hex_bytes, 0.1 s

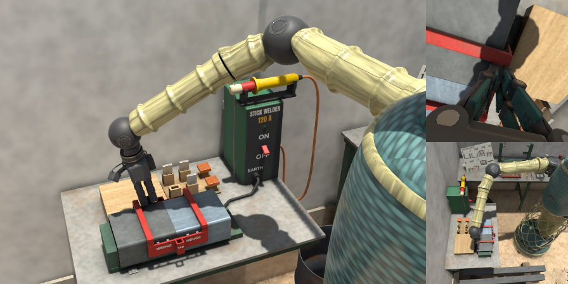R -202 924 1128, 17 98 6, -36 0 93, 9. Base. Camera 1049, -1 55 84, 100 1 0

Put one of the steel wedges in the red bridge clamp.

800800800800800800CE5800800800
